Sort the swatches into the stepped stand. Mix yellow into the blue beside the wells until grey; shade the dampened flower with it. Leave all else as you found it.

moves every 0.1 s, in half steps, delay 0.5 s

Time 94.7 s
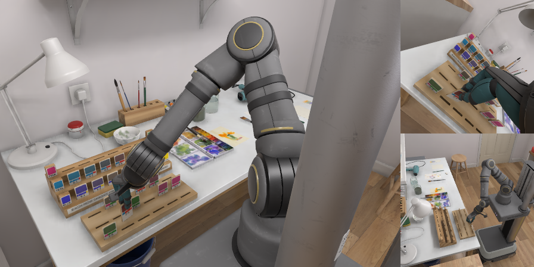C530 R452633392501600500434500575000t511531605i518541605m504545605e526532389

R481472637e506544541
R481472637e502554545
R482472635e498560547
R482476635t504514495m500496498e489566544
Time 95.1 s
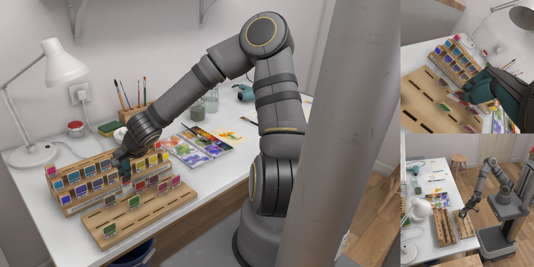C530 R449625410501600499434501575000t511531605i518542605m504546605e531531389

R483488628e481570542
R486524601
R492558568
R496568534
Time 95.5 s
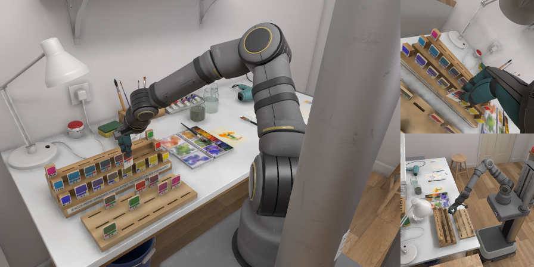C530 R446621433501600499434501575000t511531605i518542605m504546605e532537395

R498558514
R499534504
hold
hold
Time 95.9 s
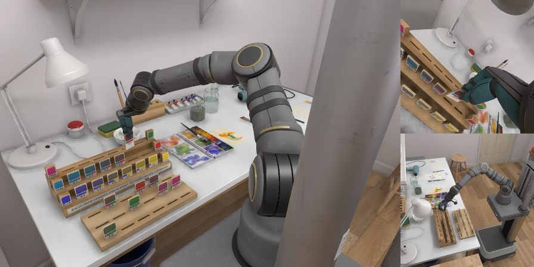C530 R443619453501600499434501575000t512531605i518542605m504546605e529549402

hold
hold
hold
hold
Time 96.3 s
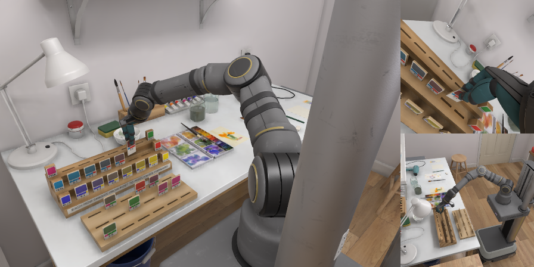C530 R442628458501600499434501575000t512531605i518542605m504546605e526555405

R501502499500506500500t505514495i499496498
R504504498500514500500
R507508495501522499500
R507510495501526499500
R507512493503526497500
